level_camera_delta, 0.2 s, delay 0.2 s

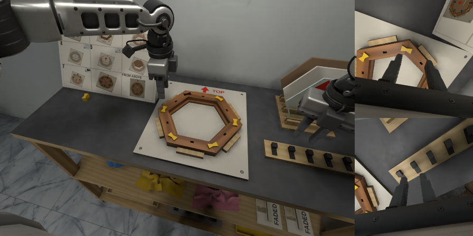R 331 349 251, 0 100 1, 83 0 -56, 24. L -45 336 425, 0 100 0, 15 0 99, 46. Base. Camera 444, 0 75 67, 100 0 0

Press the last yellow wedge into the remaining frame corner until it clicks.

R500500500 L408510521500497500500 B500500500
